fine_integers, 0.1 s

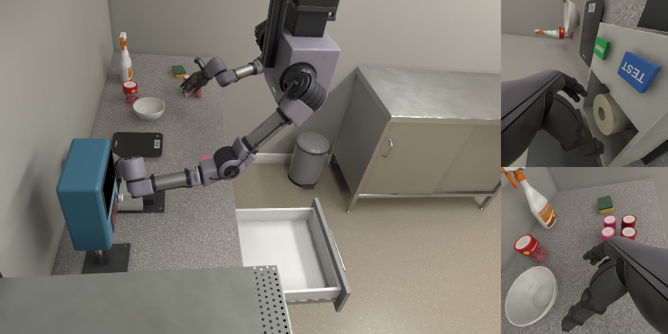R 354 -438 293, 71 20 -68, -7 -94 -34, 96, tips 15 -12 123, 26 105 124, 5 106 125, -16 106 122, -40 102 103. L 694 114 264, 70 -10 -71, 15 99 0, 81, tips 15 1 124, 25 -95 125, 5 -95 125, -11 -40 66, -27 -38 59. Base. Camera 519 1184 1281, -25 -70 -67, -97 22 13
35381,-43750,29280,-26233,2790,-10687,9600,1500,-1204,12307,2592,10542,12444,500,10633,12532,-1610,10618,12174,-3972,10202,10319,69365,11392,26389,1739,23493,-703,8127,1473,147,12412,2489,-9487,12531,500,-9473,12540,-1132,-4024,6573,-2706,-3769,5937,0,0,0

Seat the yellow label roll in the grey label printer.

35370,-43747,29276,-26237,2786,-10690,9600,1499,-1201,12307,2591,10539,12445,500,10631,12533,-1610,10615,12175,-3972,10200,10320,67798,10991,30388,1744,23502,-729,8145,1485,138,12415,2452,-9492,12528,500,-9460,12539,-1143,-3963,6525,-2721,-3710,5906,-1,0,0
